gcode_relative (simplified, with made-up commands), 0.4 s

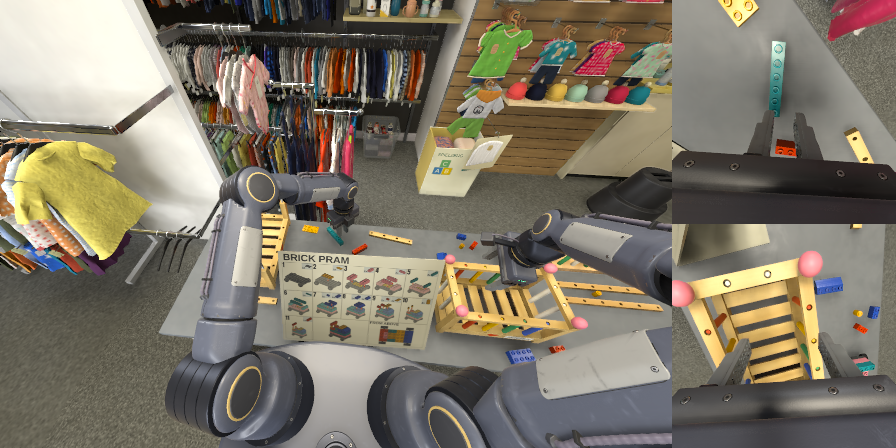R 372 -367 216, 17 3 -99, 98 -12 16, 76. L 579 35 66, 0 0 -100, 67 -74 0, 22. Base. Camera 49 7 769, 62 6 -78, 10 -100 0

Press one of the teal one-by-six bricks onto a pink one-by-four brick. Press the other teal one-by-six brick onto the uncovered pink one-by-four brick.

T1 G91 G1 X-58.2 Y-54.4 Z1.6 A6.3 B-0.4 C-26.5 S75.7
T2 G91 G1 X11.2 Y22.5 Z-8.6
